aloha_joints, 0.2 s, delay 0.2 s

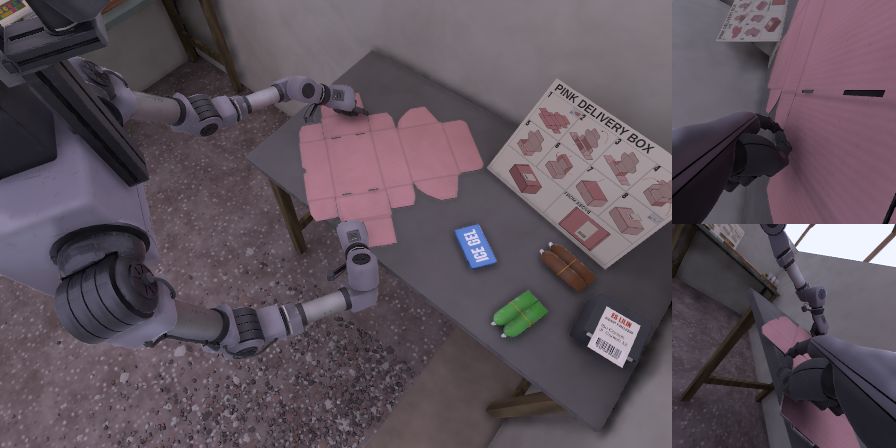R joints 9 2 70 -121 74 83, 461 -48 787, 13 30 -94, 14 94 32, 0, tips 32 77 95, 27 112 121, 5 40 64, -11 37 59, -27 36 54. L joints 27 22 49 -134 30 105, 666 391 808, 37 39 -84, -83 56 -10, 0, tips 33 -78 94, 27 -112 120, 5 -40 64, -11 -37 59, -27 -36 54. Torso joints 483. Base. Camera 295 -509 1810, 13 45 -88, 92 -40 -6
[0.464, 0.385, 0.857, -2.330, 0.520, 1.830, 0.00, 0.033, -0.078, 0.094, 0.027, -0.112, 0.120, 0.005, -0.040, 0.064, -0.011, -0.037, 0.059, -0.027, -0.036, 0.054, 0.165, 0.039, 1.230, -2.105, 1.296, 1.444, 0.00, 0.032, 0.077, 0.095, 0.027, 0.112, 0.121, 0.005, 0.040, 0.064, -0.011, 0.037, 0.059, -0.027, 0.036, 0.054, 0.483, 0.000, 0.000, 0.000]

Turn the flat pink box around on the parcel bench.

[0.269, 0.499, 1.107, -2.257, 0.632, 1.859, 0.00, 0.033, -0.078, 0.094, 0.027, -0.108, 0.122, 0.005, -0.040, 0.064, -0.011, -0.037, 0.059, -0.027, -0.036, 0.054, 0.222, 0.099, 1.167, -2.079, 1.285, 1.445, 0.00, 0.032, 0.078, 0.095, 0.026, 0.104, 0.124, 0.005, 0.041, 0.064, -0.011, 0.037, 0.059, -0.027, 0.036, 0.054, 0.482, 0.000, 0.000, 0.000]
